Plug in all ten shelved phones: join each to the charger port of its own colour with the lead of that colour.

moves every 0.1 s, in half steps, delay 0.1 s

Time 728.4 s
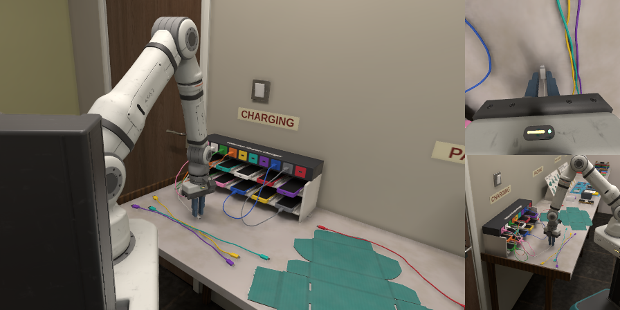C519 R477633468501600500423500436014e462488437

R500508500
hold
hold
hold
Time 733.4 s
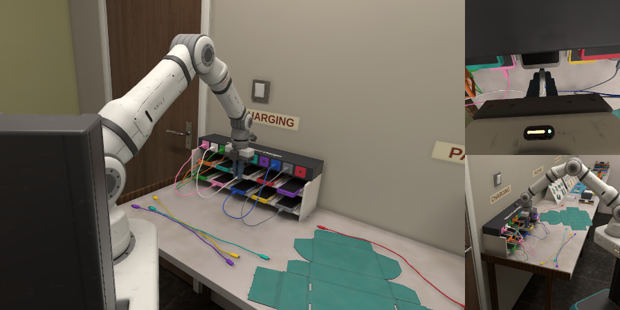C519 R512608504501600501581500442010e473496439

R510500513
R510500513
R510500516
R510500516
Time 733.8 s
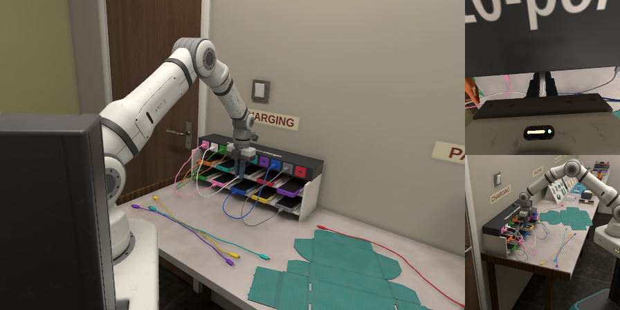C519 R514608507500600500581500442010e474498441

R510500513
hold
hold
R504500504
R500500500503500500510
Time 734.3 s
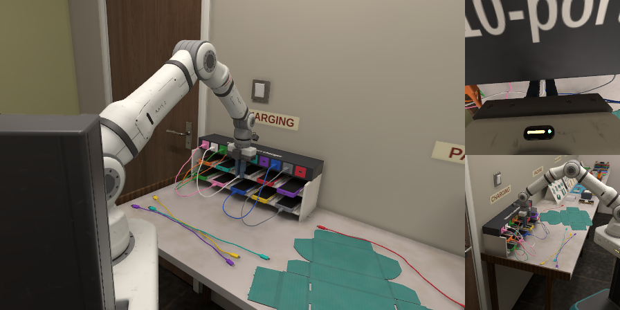C519 R514608507500600500581500442010e474499441

hold
R500498500501500499500
hold
hold
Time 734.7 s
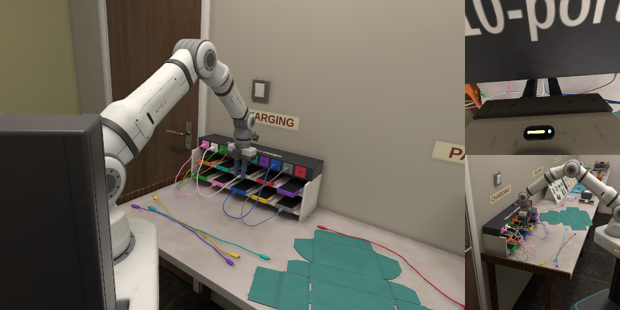C519 R514608507501600501581500442020e474498440

hold
R500480497
R501458490500502500500
R507432470500512500500
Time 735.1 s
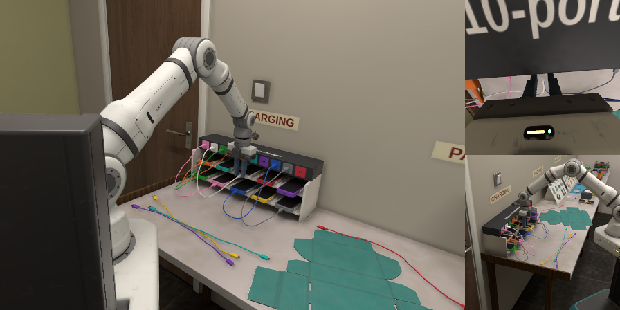C519 R514604506501600501581500441020e473496439

R513420445500522500500
R518422414500530500500
R524436391500538500500
R526452380499544501500
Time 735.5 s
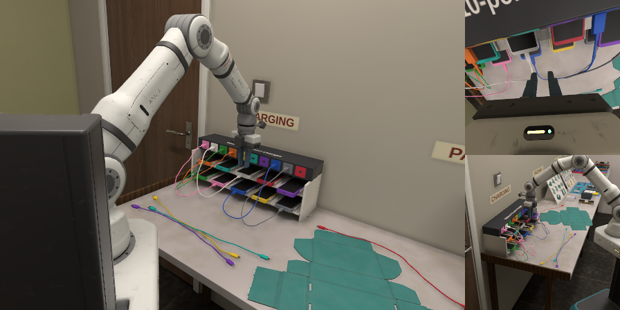C519 R518589490501600501567500426020e471482425

R526464374499550501500
R526474371499552501500
R528480370500556500500
R529490368497558500500
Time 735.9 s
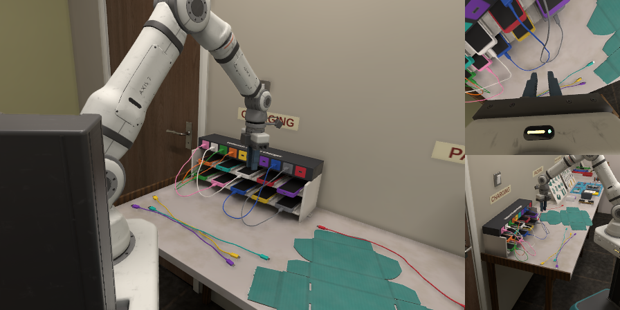C519 R523582464501600501535501406020e470471409

R528500370497558500500
R528516373499556501500
R528532375500556500500
R526556385500554500500
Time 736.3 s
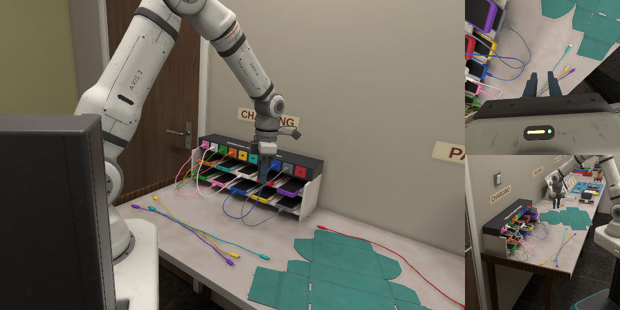C519 R529585437500600501495501400020e470467397

R521578400497552500500
R517602421497548500500
R511614441499542499500
R507618462500534500500
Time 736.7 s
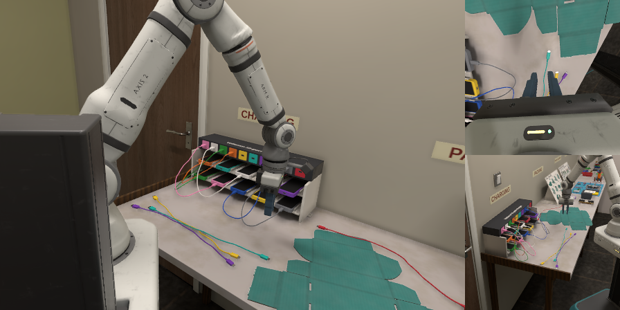C519 R533605419500600500461500408020e482473395

R506610477500528500500
R503588489500518500500
R499560496
R499528499
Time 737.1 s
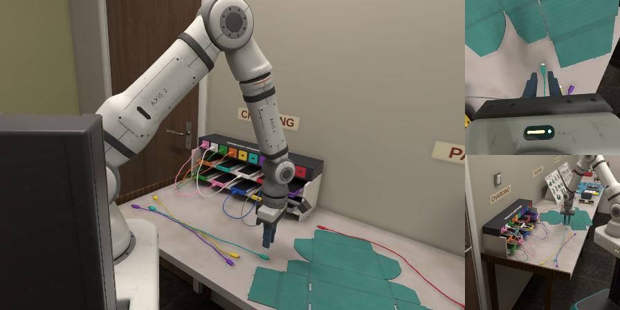C519 R534624416500600500448500414020e495483399

R500508500
hold
R500500500
R499502501
R494508503500502500500
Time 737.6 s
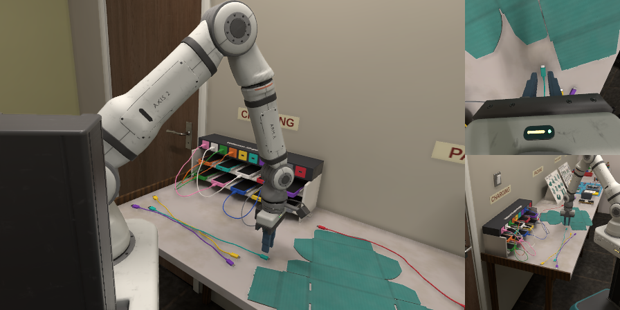C519 R534625416500600500448500414020e495484399

R489516506
R490526504500502500500
R494534503
R500532500
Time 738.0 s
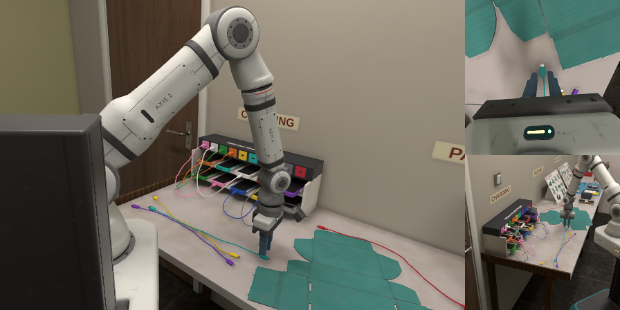C519 R532630417500600500447500415020e498487401

R500524500
R500514500
R500510500
hold
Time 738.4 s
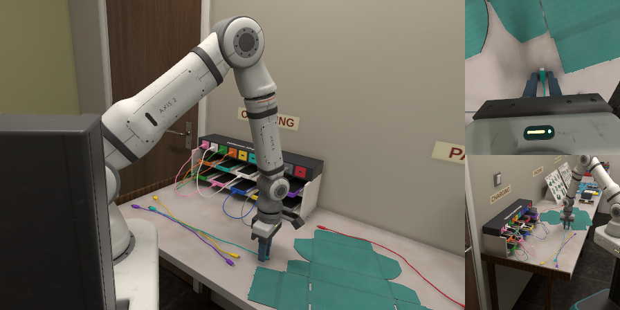C519 R532634417500600500447500415020e500490402

R500502500500500500480
hold
hold
hold
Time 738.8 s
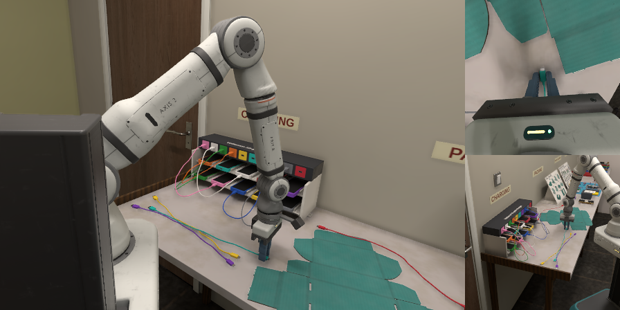C519 R532634417500600500447500415011e500490402

hold
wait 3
R500484500
R497462503
R493430507500494500500
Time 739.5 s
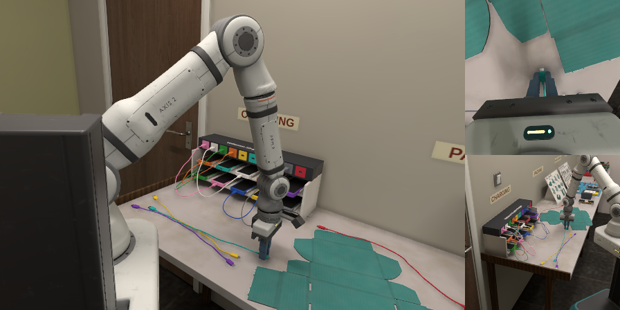C519 R532631417500600500447500415010e498487401

R487406513500488500500
R485388521500480500500
R479382527500476500500
R475382534499472501500
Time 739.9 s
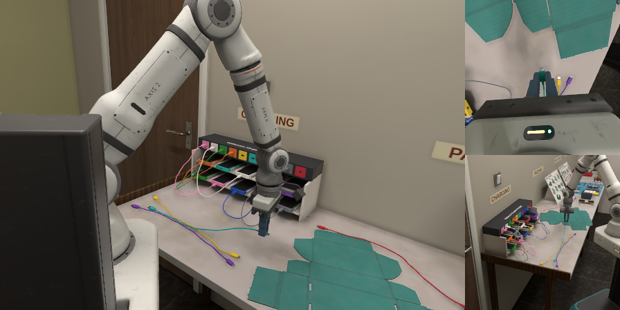C519 R529609421501600500459501409010e482473397

R469384540499470501500
R465388547500466500500
R459392552500464500500
R451400561500464500500
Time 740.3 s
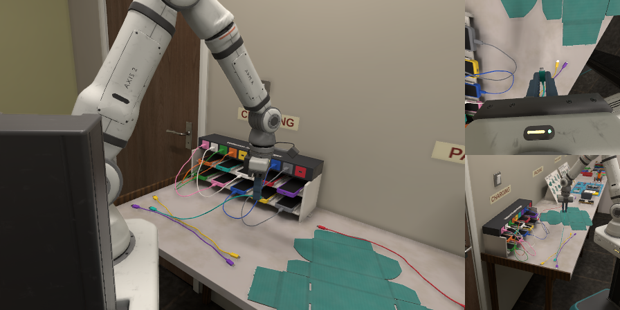C519 R521585431501600500481500402010e464464392

R444412571500462500500
R437428581500460500500
R432442588500460503500
R431460595500460503500
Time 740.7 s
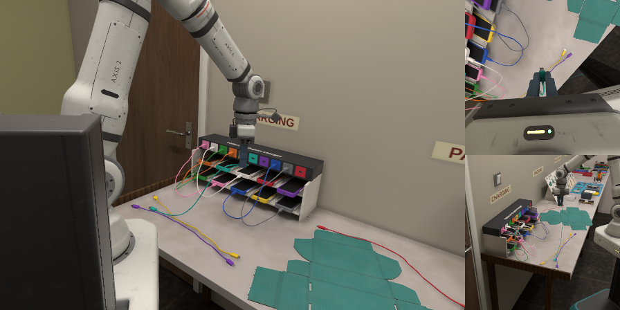C519 R508569447501600500510500400010e453460391

R428476601501458501500
R428492606500458500500
R430506608500460500500
R437522609501460501500
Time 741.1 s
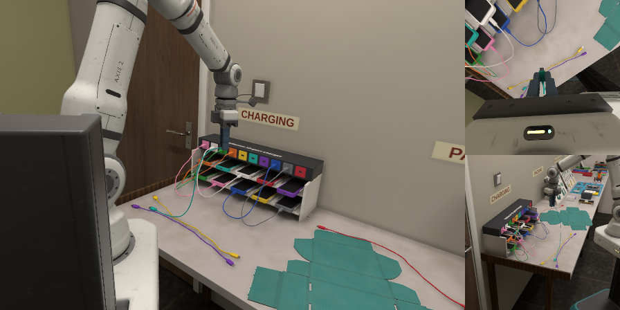C519 R493566468501600499538499408010e450462400

R444536608501460501500
R455552608501462501500
R466566608501466501500
R482580600501468501500
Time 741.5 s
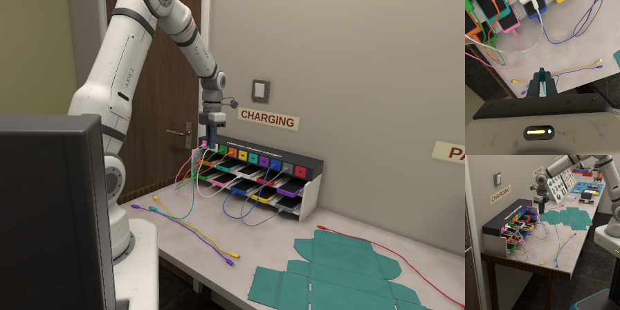C519 R483575490501600500562499422010e452470417

R496590595503468500500
R512596588503472500500
R522598581503476500500
R530594572501480499500
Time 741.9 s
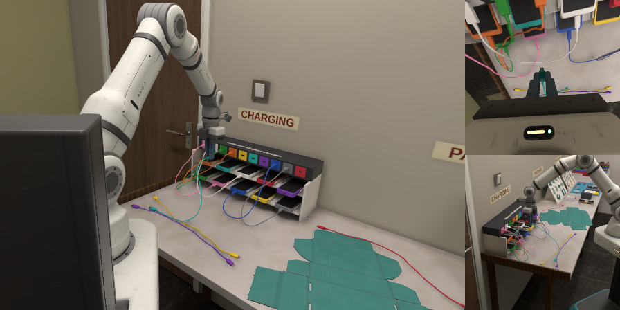C519 R484594509500600500577500436010e457485436

R533584561501486499500
R530562544500492500500
R524540530
R514520514
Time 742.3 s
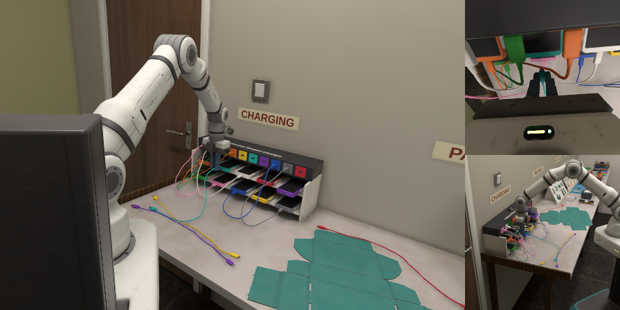C519 R489607519500600500581499442010e461498447

hold
hold
hold
hold
hold
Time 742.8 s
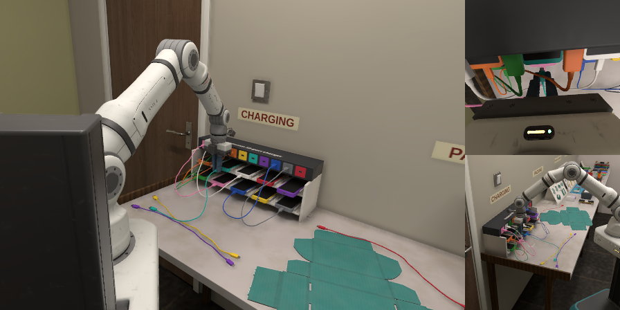C519 R490608520501600500581500442010e462499447

R506498503
R510498507
R511500508
R509500508
R506498508
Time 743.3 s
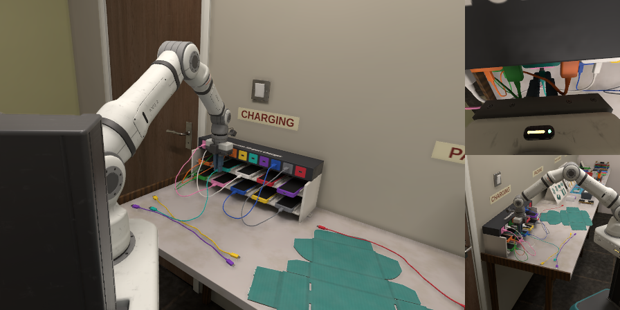C519 R492608521501600500581500442010e463500448

R507500510
R510500513
R511500514503500500500
R510500513
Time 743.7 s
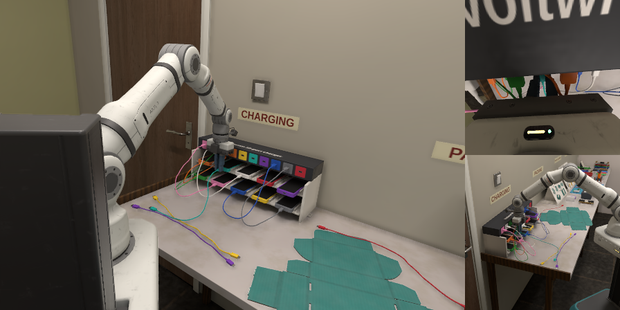C519 R493608522500600500581500442010e463502449

hold
hold
hold
R504498504
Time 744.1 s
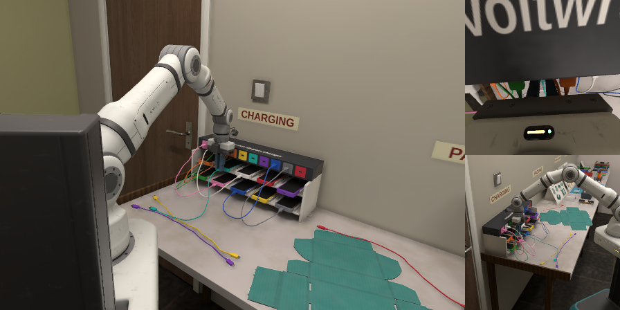C519 R493608523500600500581500442010e463502449

R500498500501500499510
hold
hold
hold
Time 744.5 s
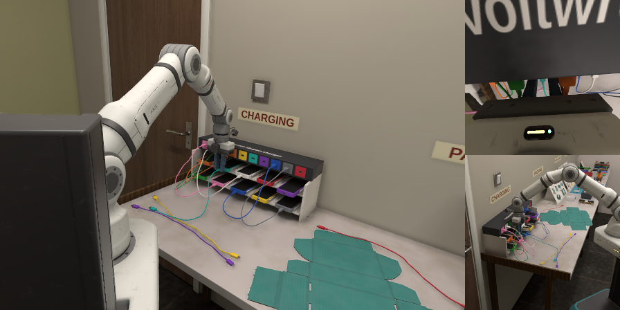C519 R493608523500600501581500441020e463502448

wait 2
R499480499
R494460497500498500500
R483432489500488500500
R469412477500478500504
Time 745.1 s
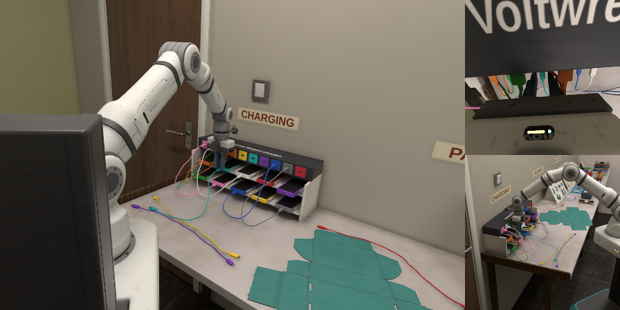C519 R492603522500600501582500443020e462497446

R448408462500466500500
R429418447500458500500
R415434435497450500500
R406446430497446500500
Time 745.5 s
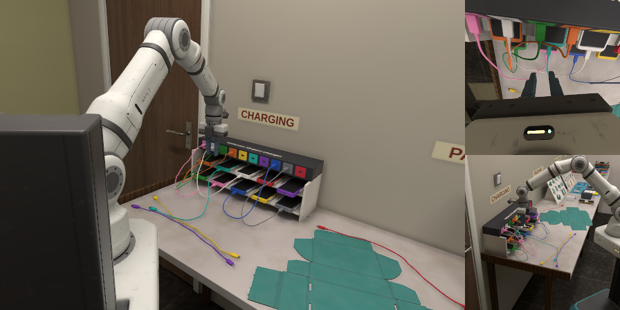C519 R480585514501600501594500465024e452481433

R402460428499442501500
R401470427499440501500
R398486424499438501500
R398502424499436501500
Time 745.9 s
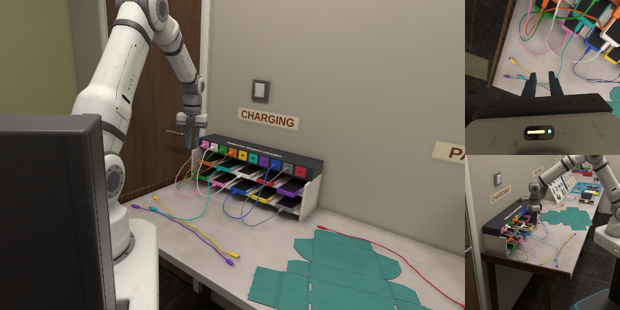C519 R460577499500600501600500507024e442469419

R405530428499436501500
R413556434497438500500
R428584448497440500500
R442602459499442501500
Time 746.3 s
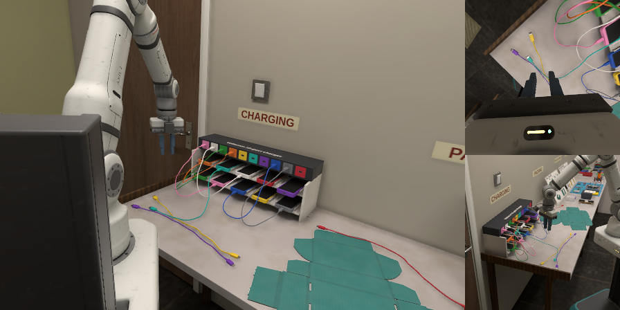C519 R441585484500600500586500550024e435467415

R460614469499448501500
R474618477500454500500
R484616487501460501500
R490606493501468501500
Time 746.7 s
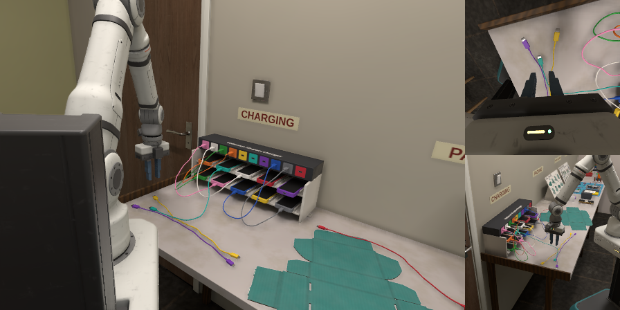C519 R433609478501600500563500578024e432475429

R496582496500482500500
R497556497500492500500
R499528499
hold
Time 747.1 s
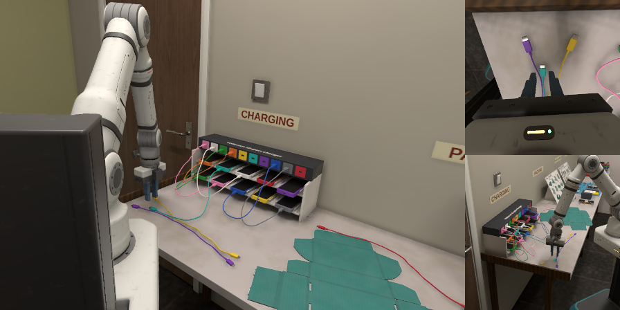C519 R432625478500600500552500585024e432483438

hold
hold
hold
R510506496500502500497
R516514493500504500500
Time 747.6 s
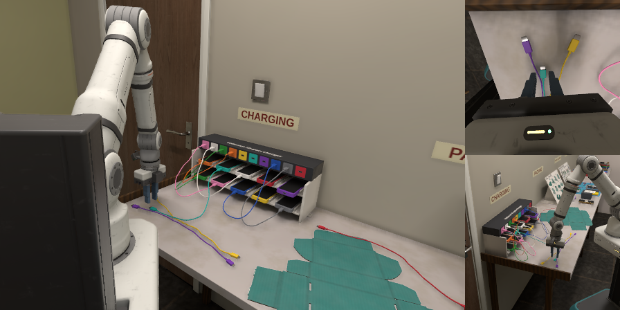C519 R432625478500600500553500585024e432483439

R516526493500506500500
R508534497
R503534497500502500500
R501526499
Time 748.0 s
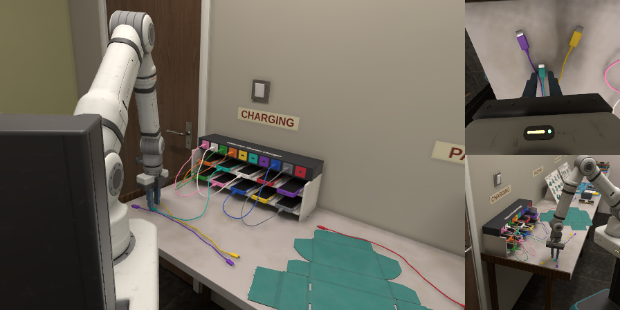C519 R435631477500600500555500583021e434487443

R501516499
R500508500
R500508500500500500479
R500508500
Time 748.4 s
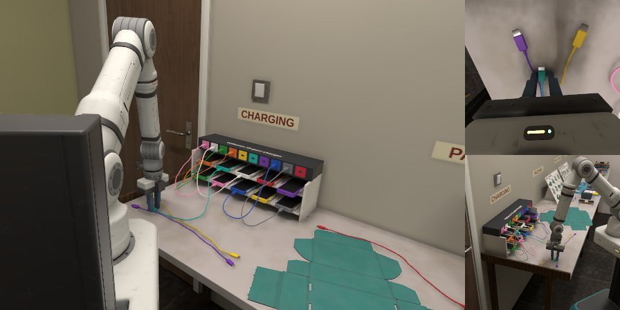C519 R435633476500600500555500583021e434488444

hold
R501508504
hold
hold
R504490504
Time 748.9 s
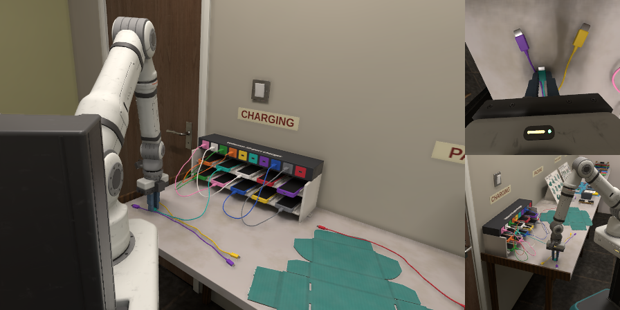C519 R434633476499600499555501583014e434488444

R507468504501502499500
R514436503501512499500
R524410501500522500500
R540394503500534500500
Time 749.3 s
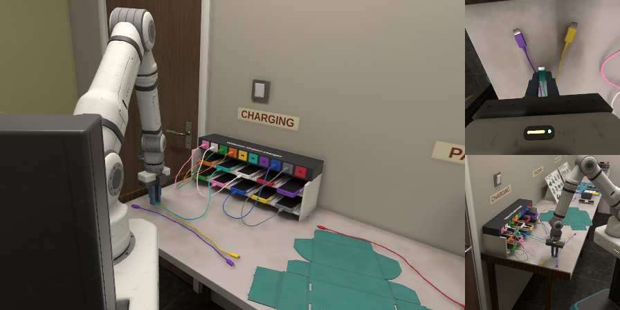C519 R437622477500600500562500579014e435480435

R555392504500542500500
R571396505500550500500
R583406507500556500500
R596420508499560499500
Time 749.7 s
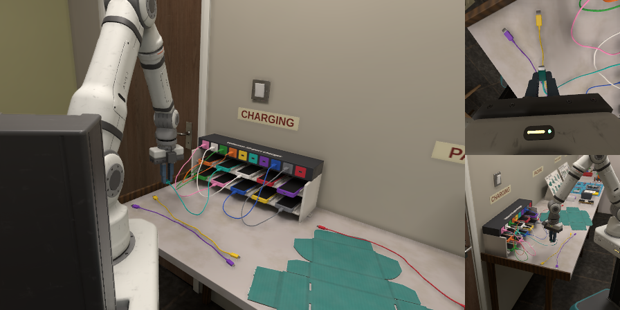C519 R451600478500600501585500553014e441470420

R605434508499562499500
R612448512500562500500
R617458515500564500500
R622470522499564499500
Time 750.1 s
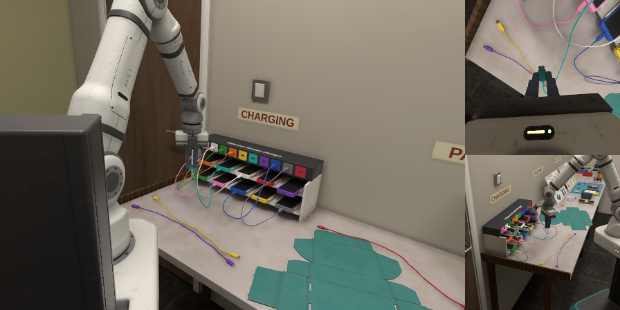C519 R474588480499600501600501510014e449468415

R622478528500562497500
R618488538501560499500
R616496548501556499500
R611508562501550499500
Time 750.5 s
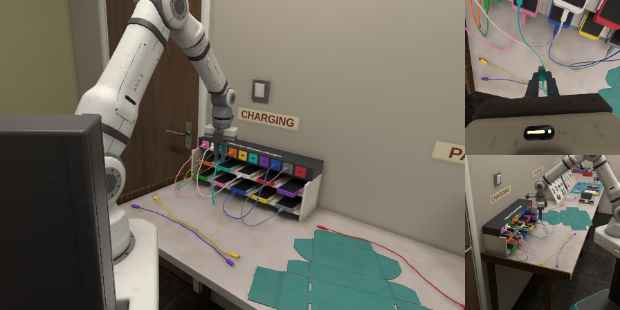C519 R499585487500600501594500466014e461474421

R601516572500544497500
R585520576501534499500
R570518572501524499500
R547514558501512499500
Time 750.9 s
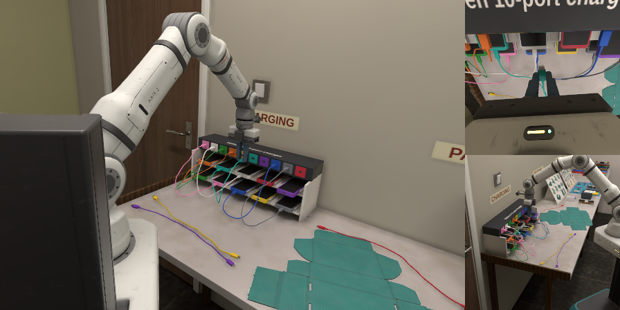C519 R518588502500600501582500443014e472488432

R528508539
R513502521500500500500
hold
hold
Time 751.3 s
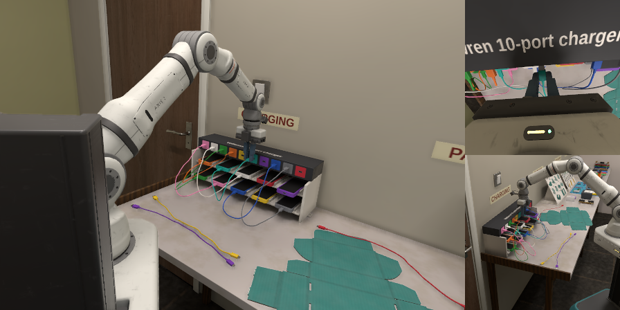C519 R522589508500600500581500442014e475494436

hold
hold
hold
R506500503501500501500
R509500506503500503500
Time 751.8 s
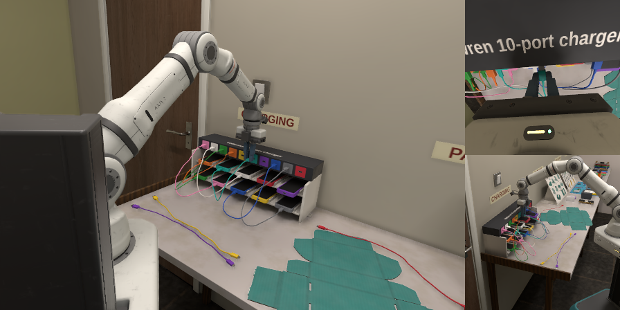C519 R522589508500600501581500442014e475494436

R510500507
R507500507
R507498510
R510500513
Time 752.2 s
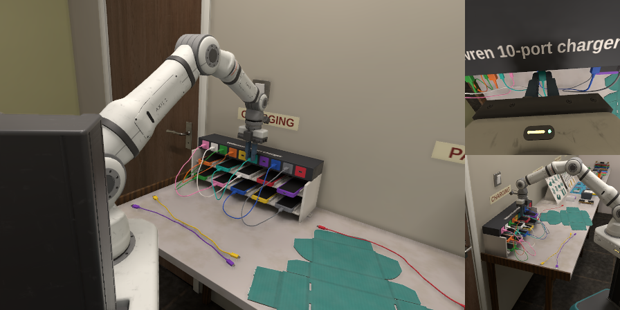C519 R524589509499600501581502442014e477496437

R513498516
R514500520
R514500520
hold
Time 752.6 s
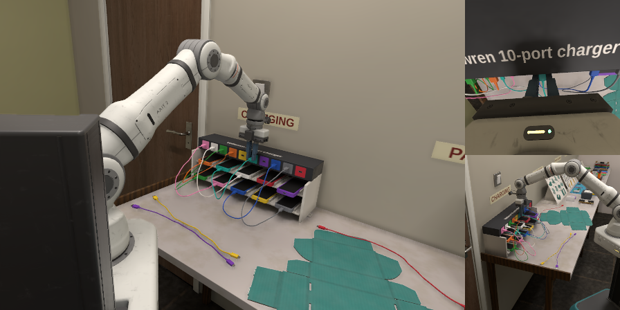C519 R525589511498600500581502442014e478499439

hold
R504500507
R501498501503500497510
hold
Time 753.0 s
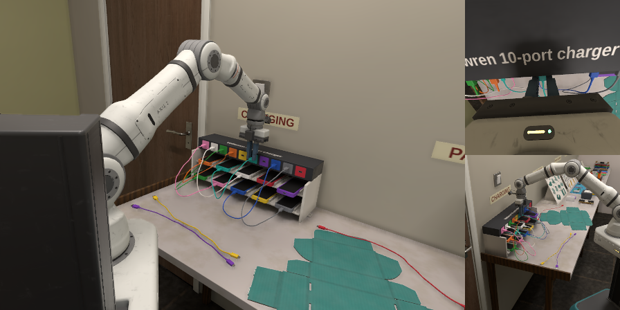C519 R525589511498600501581502442014e477498438

hold
hold
R499500499
hold
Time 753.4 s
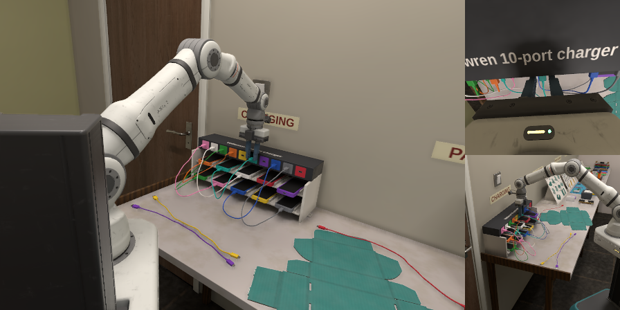C519 R525589511499600501581501442024e477498438

hold
hold
R500484492
R498468476500502497500
R494464441499512496500
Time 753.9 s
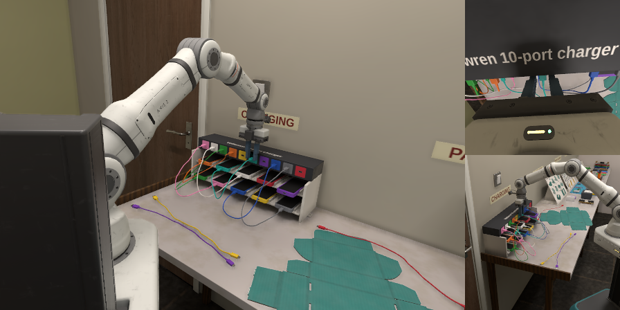C519 R525587510499600501581501442024e476495436

R487476405499524499497
R484492383500534500500
R481504371499542501500
R481514369499550501500
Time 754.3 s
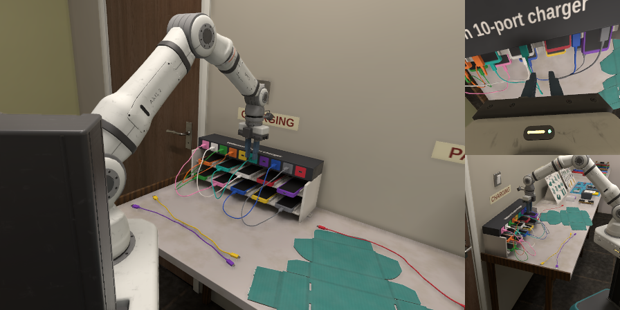C519 R522583490501600501569500427021e472480422

R481518369499554501500
R481522369499556501500
R481524369499560501500
R481530371499560501500
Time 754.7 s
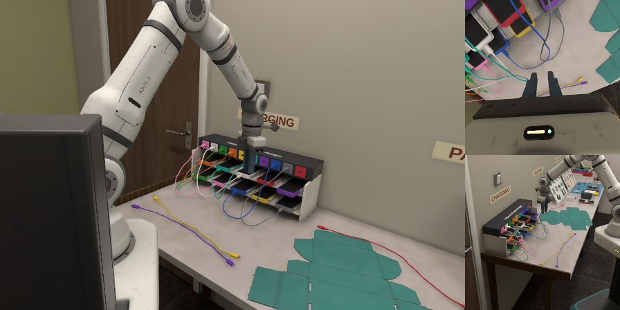C519 R518588463500600501535501406021e468470408

R481538374499560499500
R483548378499558499500
R484558383499556501500
R484572391499552501500
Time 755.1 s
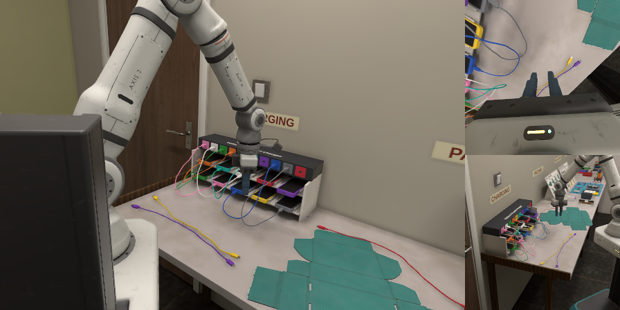C519 R514597436501600500493501400021e468467398

R485586404499548501500
R488596427500538500500
R494596452500530500500
R497580475499518499500
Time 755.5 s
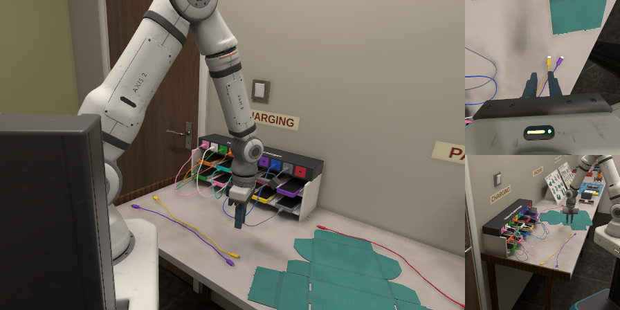C519 R512615418500600501462501408021e481473399

R497556489499508499500
R499528499
hold
hold
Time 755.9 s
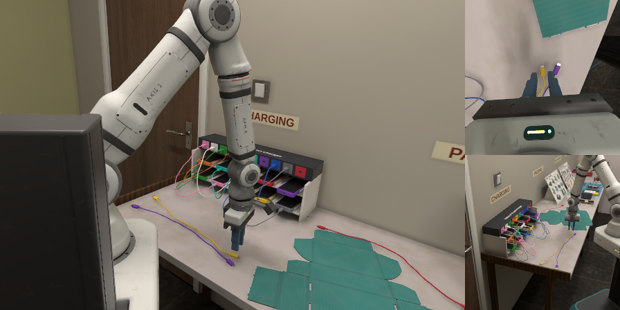C519 R512625416500600500456500410021e487478402

hold
R500500500
hold
R494508503
R489516506
